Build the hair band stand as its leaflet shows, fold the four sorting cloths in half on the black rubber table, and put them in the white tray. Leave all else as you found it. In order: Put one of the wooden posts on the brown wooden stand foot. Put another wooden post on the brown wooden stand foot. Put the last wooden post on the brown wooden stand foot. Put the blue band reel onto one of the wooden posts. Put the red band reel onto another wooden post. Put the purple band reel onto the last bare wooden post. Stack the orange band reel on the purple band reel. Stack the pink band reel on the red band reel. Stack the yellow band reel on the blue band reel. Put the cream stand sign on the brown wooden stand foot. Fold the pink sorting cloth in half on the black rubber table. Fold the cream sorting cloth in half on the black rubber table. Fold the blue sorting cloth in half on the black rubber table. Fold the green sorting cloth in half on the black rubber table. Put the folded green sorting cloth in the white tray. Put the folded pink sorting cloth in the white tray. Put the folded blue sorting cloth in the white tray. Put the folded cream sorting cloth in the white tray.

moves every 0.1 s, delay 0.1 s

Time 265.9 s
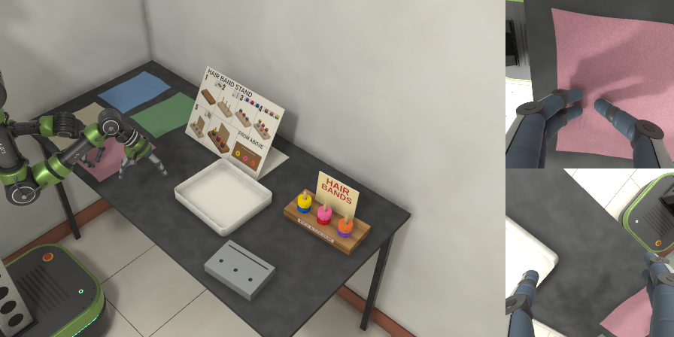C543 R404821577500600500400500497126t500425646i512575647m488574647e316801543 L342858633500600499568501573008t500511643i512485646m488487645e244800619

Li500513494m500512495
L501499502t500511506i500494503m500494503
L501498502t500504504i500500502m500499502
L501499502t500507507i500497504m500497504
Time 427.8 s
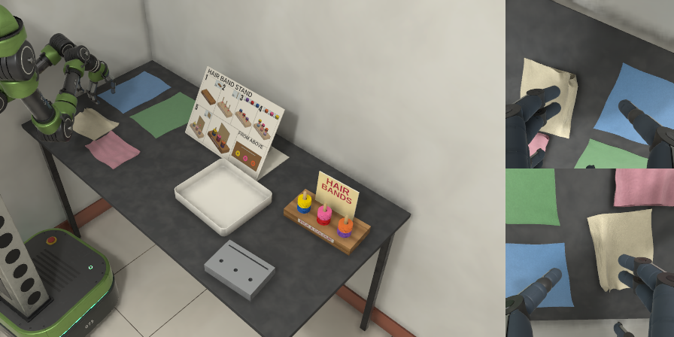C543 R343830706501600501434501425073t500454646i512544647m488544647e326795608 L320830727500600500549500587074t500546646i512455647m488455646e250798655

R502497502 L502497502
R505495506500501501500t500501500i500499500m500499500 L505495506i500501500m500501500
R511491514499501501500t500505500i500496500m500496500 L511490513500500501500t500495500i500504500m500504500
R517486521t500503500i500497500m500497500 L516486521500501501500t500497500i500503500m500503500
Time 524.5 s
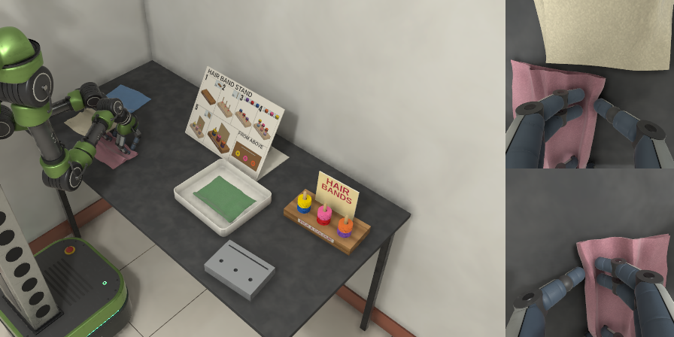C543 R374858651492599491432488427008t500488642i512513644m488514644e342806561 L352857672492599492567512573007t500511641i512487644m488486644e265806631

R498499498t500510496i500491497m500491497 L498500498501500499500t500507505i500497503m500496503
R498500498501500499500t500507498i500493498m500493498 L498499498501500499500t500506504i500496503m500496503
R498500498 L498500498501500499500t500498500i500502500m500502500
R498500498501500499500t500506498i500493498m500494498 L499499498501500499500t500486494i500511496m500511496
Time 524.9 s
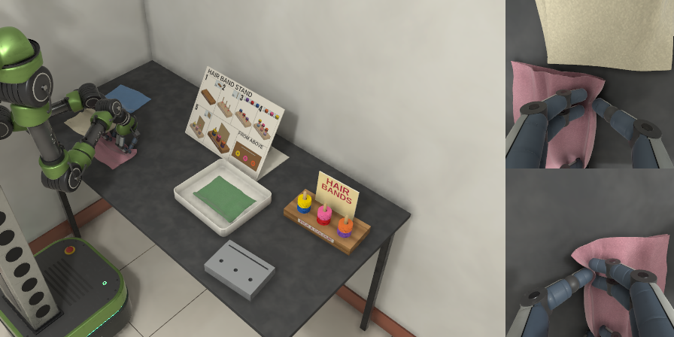C543 R374857650493599492432490427000t500495640i512507643m488507643e342806559 L351858671493599493568510573008t500512644i512488645m488486645e264806630

R498500498t500507497i500492497m500493498 L499500498501500499500t500486493i500512495m500512495
R498500498501500499500t500508497 L498500498501500499500i500509497m500509497
R498501498 L498500498501500499500t500491496m500508497
R498501498501500499500i500492497m500492497 L498500498
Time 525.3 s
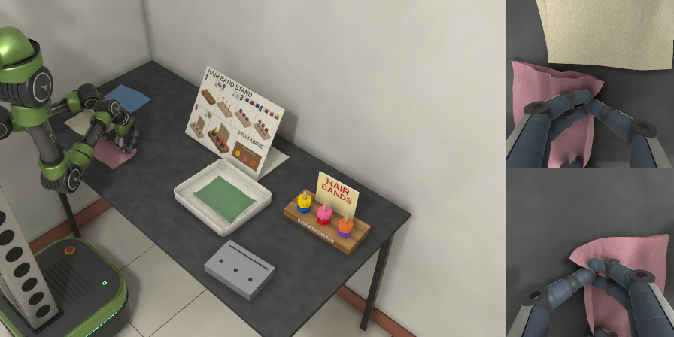C543 R373857650494600493432491427000t500495641i512507644m488507644e342806558 L351857671494600494568509573000t500505641i512493644m488493643e263806630

R498501498501500499500 L498501498501500499500i500508497
Rt500509496 L498501498
R499501497501500499500i500491497 L498501497501500499500t500490496
L498500498
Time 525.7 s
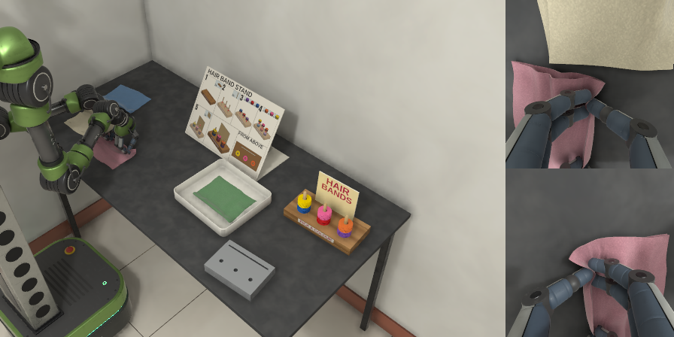C543 R373857650495600494432492427000t500495641i512507644m488507644e341806557 L351858671495600494568507573000t500505641i512493644m488493644e262806629

Lm500508497
Rm500491497 Lt500490495i500509496
Lm500509497
Rt500510496i500491496
Li500510496
R500500499
R500499499t500511495m500490496 L499499499
R500497499i500490496 L499497499t500489495
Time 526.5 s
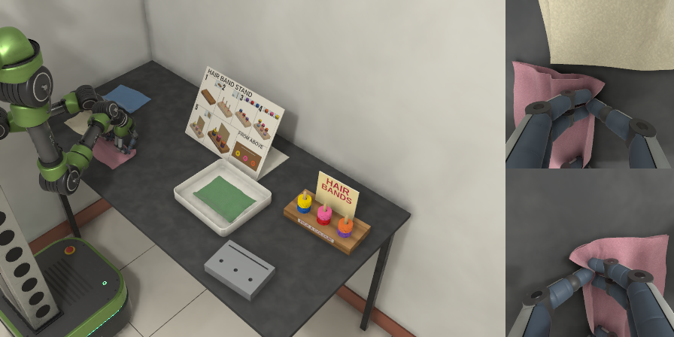C543 R373857650495600495432493427000t500495642i512506644m488507644e341806556 L351857670496600495568507573000t500505642i512493644m488493644e261806629

R499493499 L499493499501500500500
R499489498501500499500 L498489499m500509496
R499485498 L498485498
R499483498 L498483498501500499500t500489494
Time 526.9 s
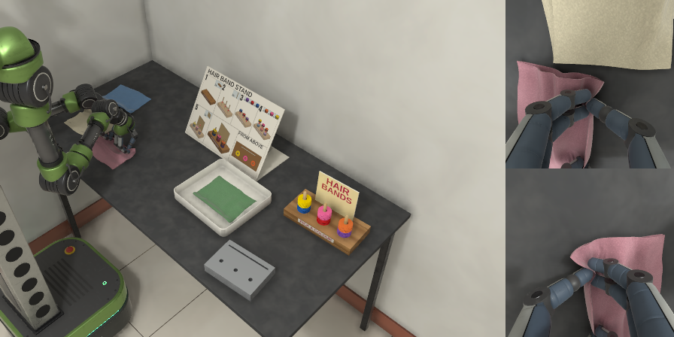C543 R373855649496600495432493427000t500495642i512506645m488507645e341806556 L350855670496600495568506573000t500505642i512493645m488493644e261806629

R498481498 L497481497
R498480497 L497480497
R497479496501500500500 L496479496
R496478495 L495478495
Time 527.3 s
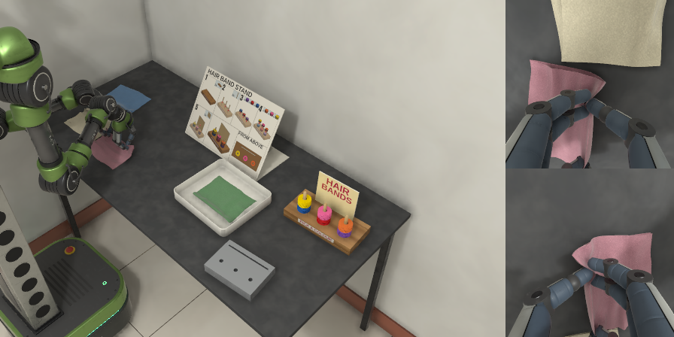C543 R372850649496600496432494427000t500495642i512506645m488507645e341806556 L350850670496600496568505573000t500505642i512493645m488493644e260806629

R494475493 L493475494
R493472492 L492472492
R492470491 L492470492
R492469491 L492469491
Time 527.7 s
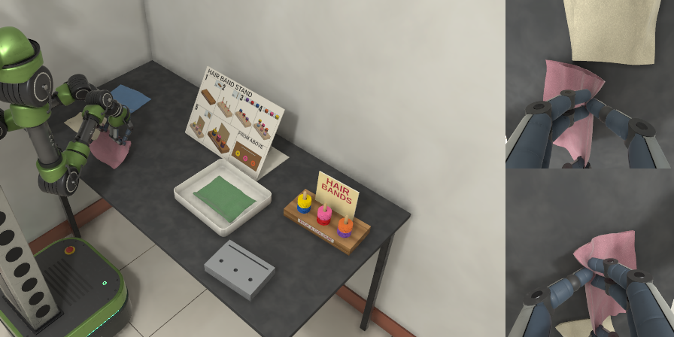C543 R371842647496600497432495427000t500495642i512506645m488506645e341806555 L348842668497600496568505573000t500505642i512493645m488493644e259806628

R492468491 L492468492
R493467492 L493466493
R495465494 L495465495
R497464496 L496464496
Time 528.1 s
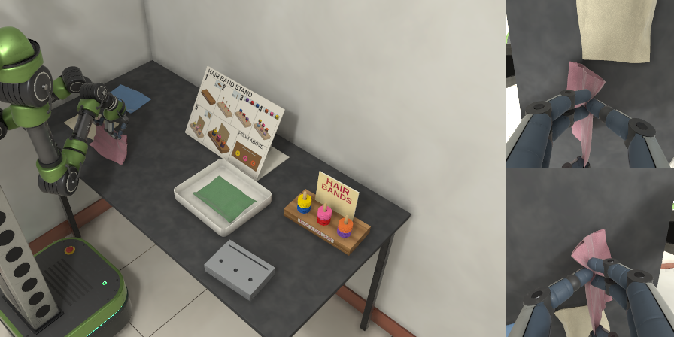C543 R368832645496600497432495427000t500495642i512506645m488506645e341806555 L346832665497600496568505573000t500505642i512493645m488493644e260806628

R498462498 L498463498
R499462499 L499462499
R499461499 L499461499
R499462499 L499462499
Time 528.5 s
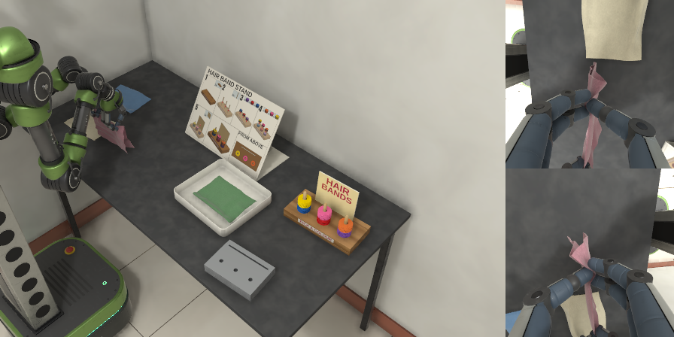C543 R368820644496600497432495427000t500495642i512506645m488506645e342806559 L345820665497600496568505573000t500505642i512493645m488493644e264806630

R499468499 L499468499
R499477499 L499477500
R499487499 L499487500
R500493499 L499493500
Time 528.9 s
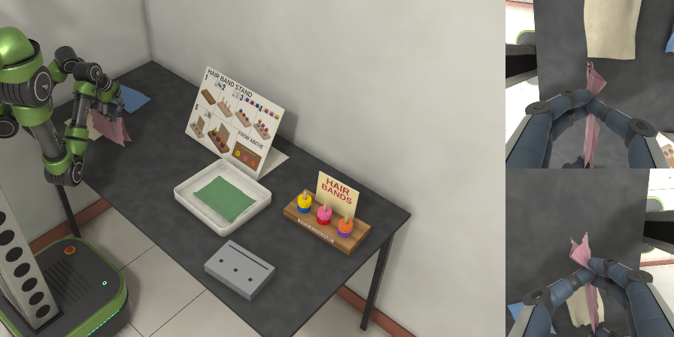C543 R368811644496600496432495427000t500495642i512506645m488506645e343806565 L345811665496600496568505573000t500505642i512493645m488493644e269806632

hold
hold
L499499499
hold
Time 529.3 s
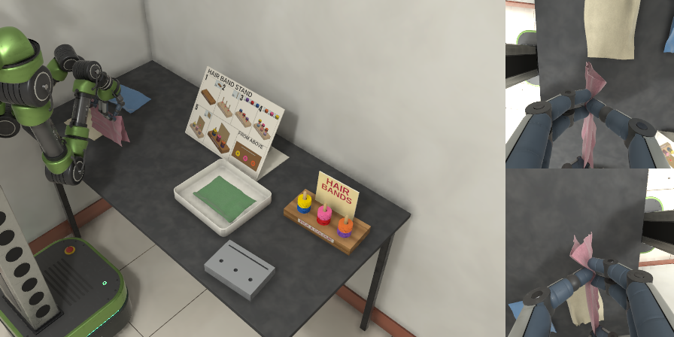C543 R368810644496600496432495427000t500495642i512506645m488506645e343806566 L345810665496600496568505573000t500505642i512493645m488493644e271806632

hold
hold
hold
hold
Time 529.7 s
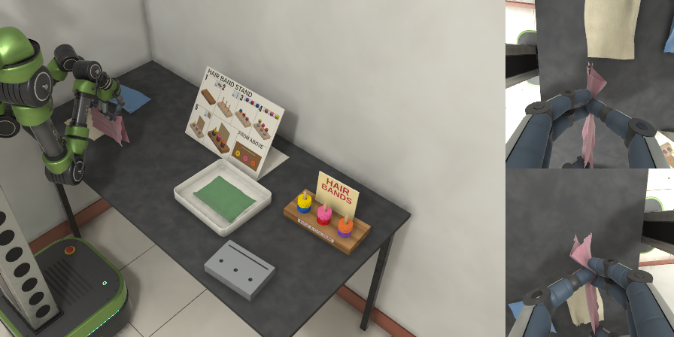C543 R368810644496600496432495427000t500495642i512506645m488506645e343806566 L345810665496600496568505573000t500505642i512493645m488493644e271806632

hold
hold
hold
hold
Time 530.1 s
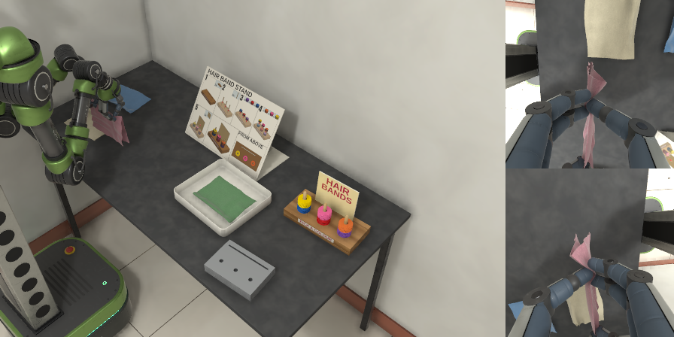C543 R368810644496600496432495427000t500495642i512506645m488506645e343806566 L345810665496600496568505573000t500505642i512493645m488493644e271806632

hold
B500497500
B500491500
B501483500
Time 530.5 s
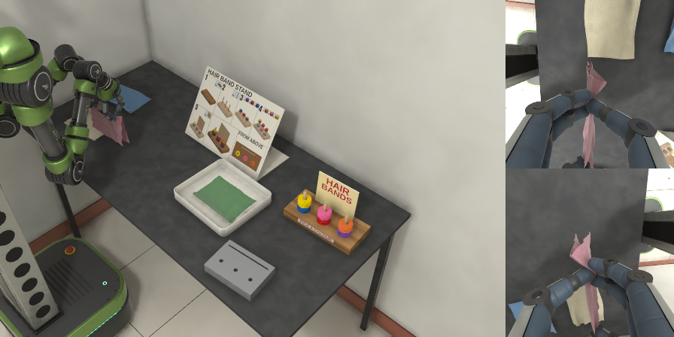C543 R368810644496600496432495427000t500495642i512506645m488506645e343806566 L346810665497600496568505573000t500505642i512493645m488493644e271806632

B502475500
B502467500
R502500497500500500500 B502460501
B502453501
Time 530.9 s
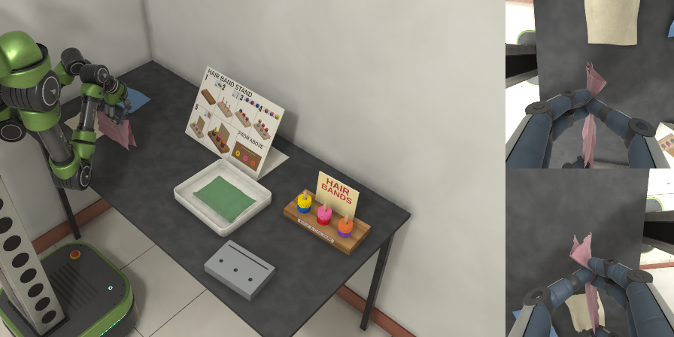C543 R377810637496600496432495427000t500495642i512506645m488506645e351806560 L355810657497600496568505573000t500505642i512493645m488493644e279806626

B502447501
B503442500
B503438500
B504435501
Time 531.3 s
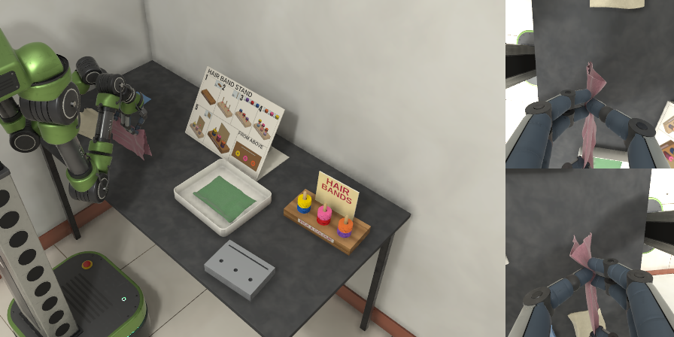C543 R395810622497600496432495427000t500495642i512506645m488506645e368806546 L372810642497600496568505574000t500505642i512493645m488493644e295806612

B504432501
B504430501
B503428500
B503428501
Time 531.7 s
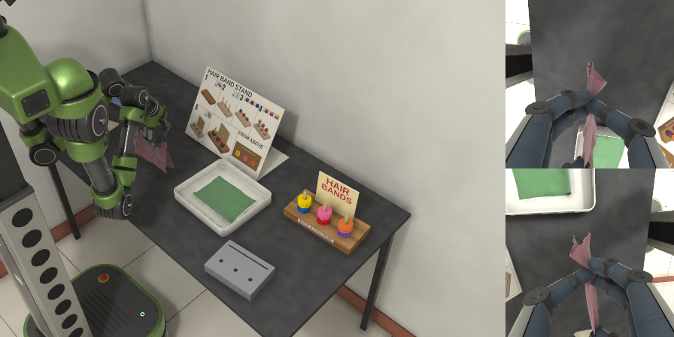C543 R418810603496600496433495426000t500495642i512506645m488506645e390806528 L395810624496600496567505574000t500505642i512493645m488493644e318806593

B503429501
B504432501
B504434500
B503438500
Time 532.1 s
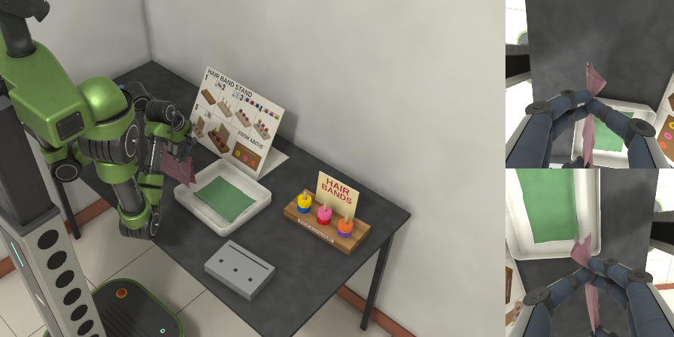C543 R441810584496600496433495426000t500495642i512506645m488506645e414806509 L419810605496600496567505574000t500505642i512493645m488493644e341806574

B502442501
B502448501
B503454500
B502460500
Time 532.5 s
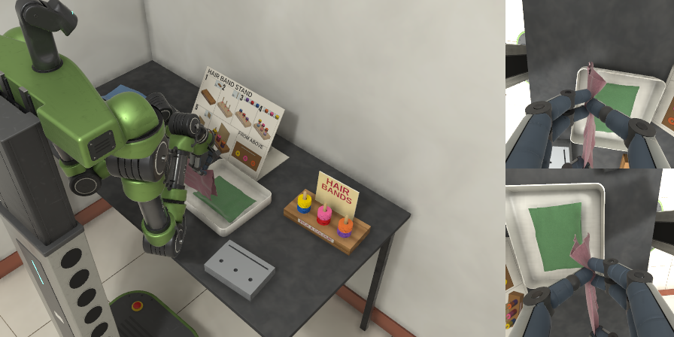C543 R460810569496600496433495426000t500495642i512506645m488506645e433806493 L437810589496600496567505574000t500505642i512493645m488493644e360806558

B502467500
B501475501
B501483500
B500491500
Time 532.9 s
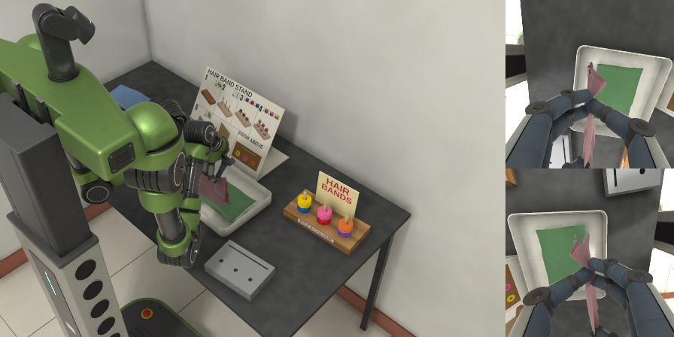C543 R470810561496600496433495426000t500495642i512506645m488506645e445806484 L447810581496600496567505574000t500505642i512493645m488493644e372806549

hold
hold
hold
hold
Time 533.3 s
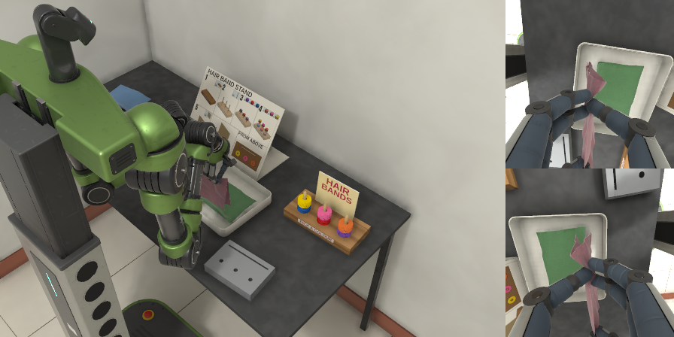C543 R470810560496600496433495426000t500495642i512506645m488506645e447806482 L448810581496600496567505574000t500505642i512493645m488493644e373806547

hold
hold
hold
hold
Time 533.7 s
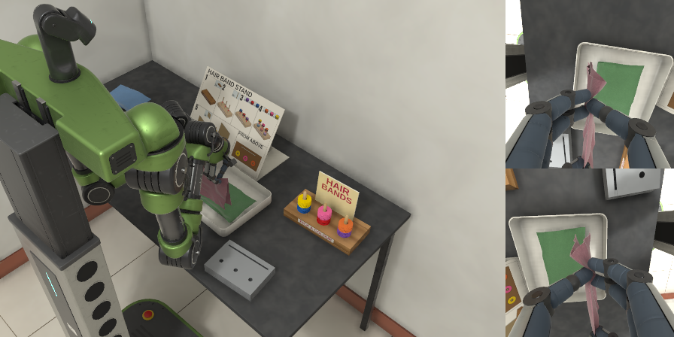C543 R471810560496600496433495426000t500495642i512506645m488506645e447806482 L448810581496600496567505574000t500505642i512493645m488493644e373806547

hold
hold
hold
hold
